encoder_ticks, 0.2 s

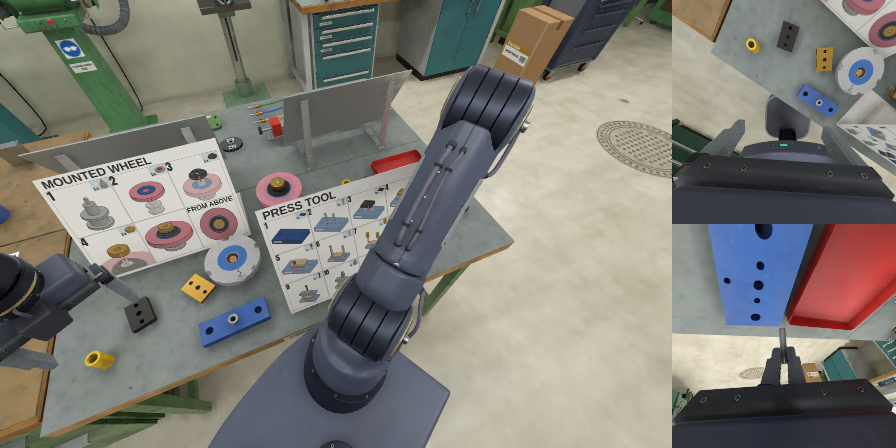R joints 86 25 3 91 -19 9 -148, 119 -785 119, 6 -57 -82, 98 -12 15, 9. L joints -26 15 9 100 -19 78 41, 370 76 320, 0 0 -100, 0 -100 0, 110. Torso joints 586. Base. Head -52 55. Camera 16 -59 739, 36 -45 -82, -78 -62 0
3029,2333,2084,3081,1837,2153,359,9,1748,2218,2147,3181,1832,2938,2514,110,586,0,0,2048,1460,2670

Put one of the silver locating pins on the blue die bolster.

3039,2334,2067,3141,1801,1996,334,0,1748,2218,2147,3182,1832,2938,2514,110,586,0,0,2048,1460,2670
